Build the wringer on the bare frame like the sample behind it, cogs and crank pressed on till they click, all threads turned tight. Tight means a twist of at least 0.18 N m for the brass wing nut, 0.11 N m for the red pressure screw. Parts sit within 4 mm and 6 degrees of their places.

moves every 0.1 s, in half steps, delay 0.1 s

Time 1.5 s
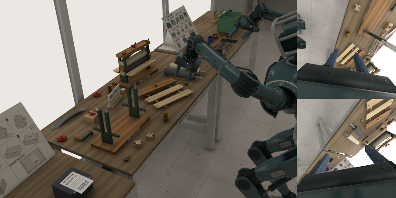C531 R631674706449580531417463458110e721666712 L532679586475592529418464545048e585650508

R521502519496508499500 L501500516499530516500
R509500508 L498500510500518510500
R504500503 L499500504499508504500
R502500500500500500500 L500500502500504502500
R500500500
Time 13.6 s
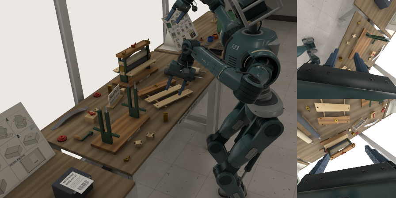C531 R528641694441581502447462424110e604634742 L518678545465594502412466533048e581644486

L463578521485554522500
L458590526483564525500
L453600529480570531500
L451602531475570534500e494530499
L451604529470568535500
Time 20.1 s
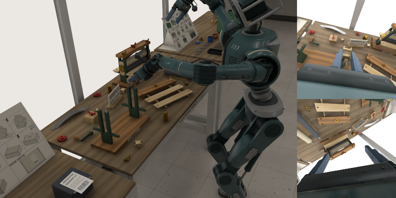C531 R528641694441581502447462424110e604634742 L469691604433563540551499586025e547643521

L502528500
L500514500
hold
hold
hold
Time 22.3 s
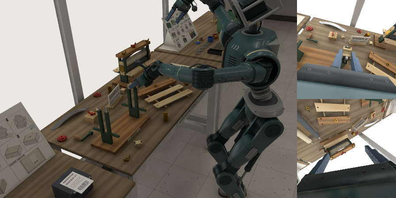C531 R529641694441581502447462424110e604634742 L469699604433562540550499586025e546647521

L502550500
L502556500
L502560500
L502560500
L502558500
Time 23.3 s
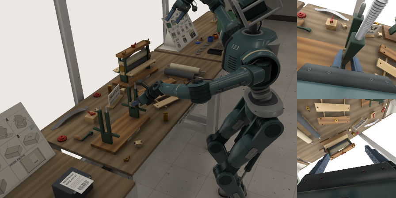C531 R528641694441581502447462424110e604634742 L469726604433563540550499586025e545664523

L502516502
L502510502502500500500
hold
hold
hold
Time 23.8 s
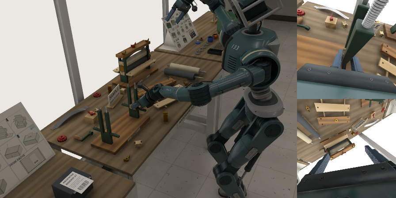C531 R528641694441581502447462424110e604634742 L469728604432562540550499587025e545666523

L502500502500500500515
hold
hold
hold
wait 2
L507492493
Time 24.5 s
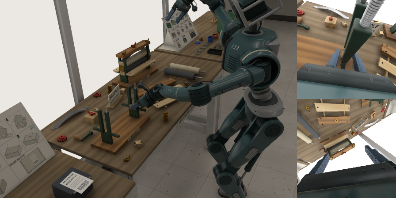C531 R528641694441581502447462424110e604634742 L470729604433562540550499587040e545667524

L521480486
L535466477
L547456471
L546458473
L537468479
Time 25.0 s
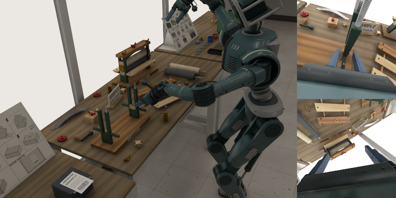C531 R528641694441581502447462424110e604634742 L478720599432562540550499587040e550661513

L530474475497500495500
L532472464494500491500
L542464443488498487500
L554454423483498482500
L563448411480498478500
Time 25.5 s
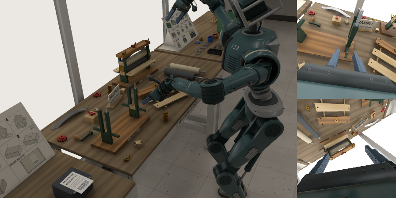C531 R528641694441581502447462424110e604634742 L489711588437569535549501587040e558650503

L568442406480496476500
L570442406480496476500
L571442404480498476500
L571442404480498476500
L570442406480498476500
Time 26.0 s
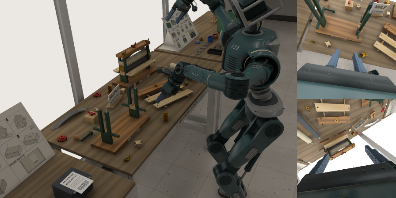C531 R528641694441581502447462424110e604634742 L507695562453586520548505587040e578641489

L571440404479498473500e563490472
L568440406479498473500
L560446416482498478500
L546458434487498483500
L529474457490498488500
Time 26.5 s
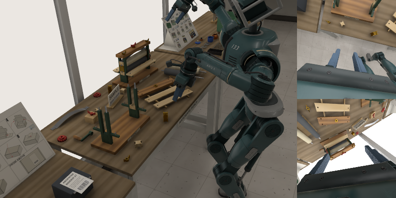C531 R529641694441581502447462424110e604634742 L526680538472596505549509587040e593641483

L515486477
L506494489496500497500
hold
hold
hold
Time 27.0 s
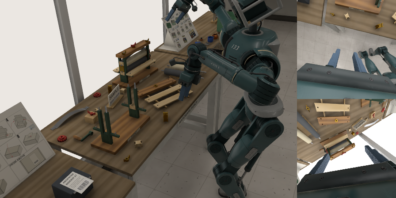C531 R528641694441581502447462424110e604634742 L529677534477597501549511586040e594642482

hold
hold
L498500500
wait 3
B501501502
B507506509
B515512518
B524518528
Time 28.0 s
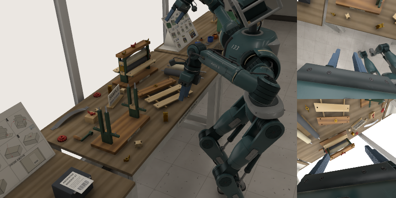C531 R526641691440580501448462423110e598634739 L529676531476597501548511587040e594642479

B531523537
B536528545
B541532550
B544535555
B547537558
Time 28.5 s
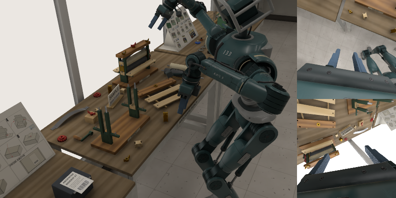C531 R495641658441580491461462416110e556634715 L524677500477597497533511594040e598642459

B547538558
B546538558
B543535554
B540532550
B537529546
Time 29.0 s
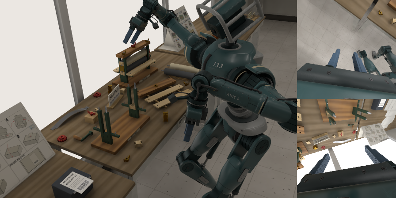C531 R464641606445581479480463409110e512634676 L526677459478597492512510599040e607642435

B532524539
B525519531
B517513522
B510507512
hold
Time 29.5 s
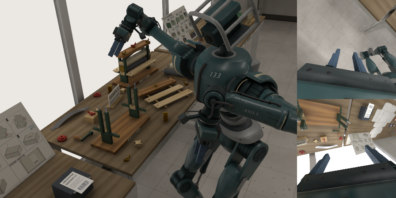C531 R452641575448581472491463408110e493634654 L532677436479597490500510599040e614642424

hold
hold
hold
hold
hold
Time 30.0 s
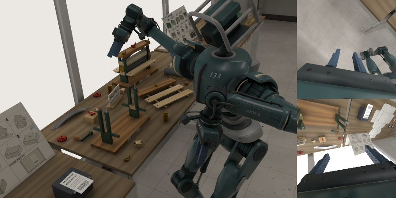C531 R452641575448581472491462408110e493634654 L531677436479597490500511599040e613642424

hold
R495510505497508495460
R490524510494518491460
R482540517488528487460
R477552522485538483460
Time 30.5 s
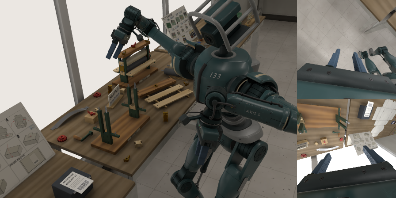C531 R449646577449582474478459412091e493637655 L531677436479597490500511599040e613642424

R470568527480548476460
R465580532477558471462
R462586535473562470500
R460590535474566468500
R456592534476568469500
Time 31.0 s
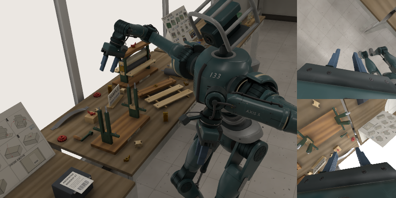C531 R440668586461590480426456449046e494647659 L531677436479597490500511599040e613642424

R455592532479570471500
R454594536481574472500
R457592542483574472500e496506497
R459594549485576472500
R465592554489576475500
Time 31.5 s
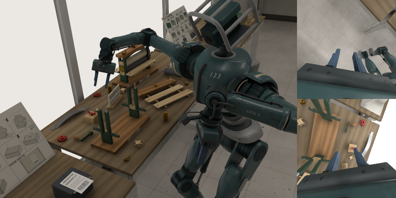C531 R428694597475596486404477518044e493651658 L531677436479597490500511599040e613641424

R471594561491576476500
R473592564494576478500
R475592564498578479500e489516494
R475590560500578482500e481510484
R476586558501574484500e475510481
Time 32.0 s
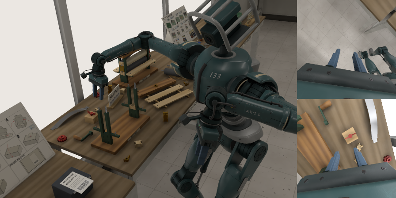C531 R420720614489599495439497579044e490654656 L531677436479597490500511599040e613642424

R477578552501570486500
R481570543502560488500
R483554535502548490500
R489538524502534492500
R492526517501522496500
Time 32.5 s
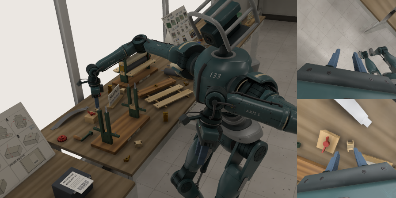C531 R416738625499600500487500599044e483657649 L531677436479597490500511599040e613642424

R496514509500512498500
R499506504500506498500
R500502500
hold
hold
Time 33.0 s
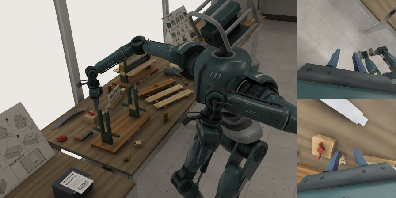C531 R415740626500600500493500600044e482657648 L531677436479597490500511599040e613642424

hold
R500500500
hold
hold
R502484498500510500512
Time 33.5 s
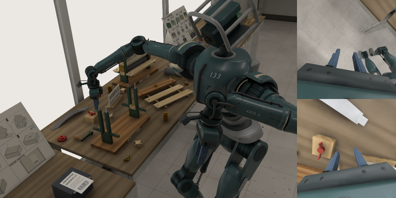C531 R415740626500600500493500600044e482657648 L531677436479597490500511599040e613642424

R507470497500522500500
R509468496500536500500
R513476495500550500500
R516486491500564500500
R520496492500574498500
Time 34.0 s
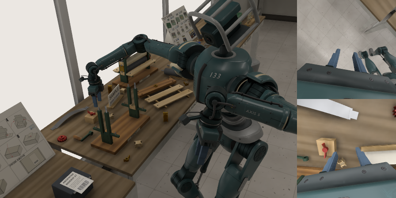C531 R418733625500600500531500595056e485656652 L531677436479597490500511599040e613642424

R520500490500582498500
R520500490500582500500
R520500490500582500500
R518502489500578500500
R518510491500570498500
